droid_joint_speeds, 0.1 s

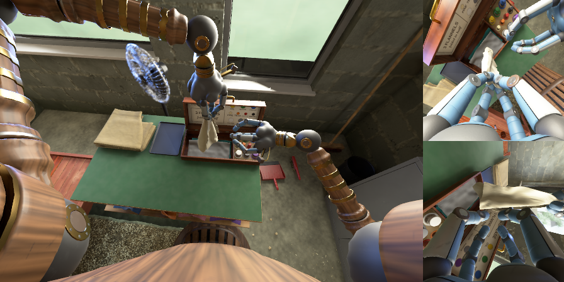R joints 96 39 -109 131 77 -57 6, 531 -82 1090, 33 84 -44, 77 3 64, 34, tips 0 -27 179, 27 0 178, 0 27 179, -27 0 179. L joints 35 111 -97 122 105 -70 165, 539 39 1222, 0 -6 -100, -14 -99 6, 0, tips 0 10 180, 13 4 182, -1 -7 183, -14 -3 182. Torso joints 477. Camera 104 2 1708, 53 4 -85, 7 -100 0

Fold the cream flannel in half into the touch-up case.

[0.00, 0.00, 0.00, 0.00, 0.00, 0.00, 0.00, 0.82, 0.000, 0.000, 0.000, 0.000, 0.000, 0.000, 0.000, 0.000, 0.000, 0.000, 0.000, 0.000, 0.00, 0.00, 0.00, 0.00, 0.00, 0.00, 0.00, 1.00, 0.000, 0.000, 0.000, 0.000, 0.000, 0.000, 0.000, 0.000, 0.000, 0.000, 0.000, 0.000, 0.000]
